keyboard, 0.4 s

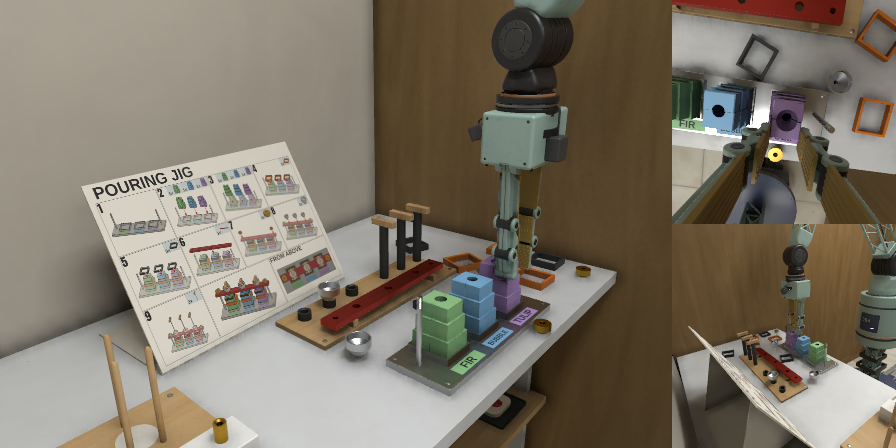R 279 346 806, 0 100 0, 69 0 72, 38. Camera 456, -1 32 95, 100 3 0

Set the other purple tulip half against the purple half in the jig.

> f2 x9
